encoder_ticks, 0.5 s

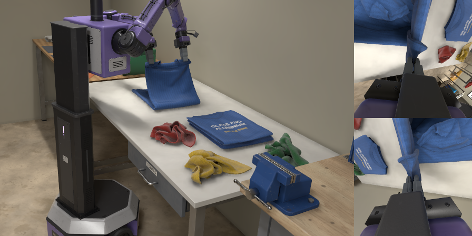R joints 144 4 24 94 -11 -87 -100, 495 -195 1028, -12 -36 -92, 29 88 -38, 7. L joints 96 14 94 114 -57 -80 105, 298 -129 1028, -13 -40 -91, -28 -86 42, 7. Torso joints 754. Base. Camera -1136 -1652 1546, 69 63 -37, 69 -72 5
3687,2095,2319,3118,1926,1061,912,7,3137,2209,3113,3350,1399,1138,3242,7,754,0,0,2048

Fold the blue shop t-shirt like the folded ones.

3561,1979,2345,2981,1958,1049,963,4,3021,2396,3100,3448,1326,1189,3115,7,755,0,0,2048
